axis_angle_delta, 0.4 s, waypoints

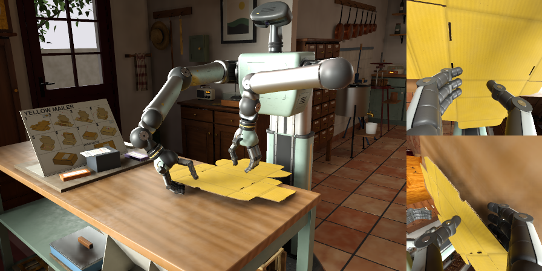R 612 -33 44, -46 49 -74, 50 -55 -67, 50, tips 0 -35 145, 23 33 147, 0 33 147, -23 33 147. L 415 74 79, -1 -13 -99, 8 -99 13, 46, tips 0 33 145, 23 -31 147, 0 -31 146, -23 -31 147. Base. Camera 1420 765 510, -72 -64 -25, -66 75 -3

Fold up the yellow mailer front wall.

right position: -0.1 -0.1 0.0; rotation: -0.86 -0.43 -0.28 0.1; gripper: 4.9; thumb: 0.0 0.0 0.0; index: 0.0 0.0 0.0; middle: 0.0 0.0 0.0; ring: 0.0 0.0 0.0
left position: 2.4 -1.8 -3.9; rotation: 0.99 -0.07 0.12 7.1; gripper: 4.6; thumb: 0.0 0.0 0.0; index: 0.0 0.0 0.0; middle: 0.0 0.0 0.0; ring: 0.0 0.0 0.0
base: 0.0 0.0 0.0
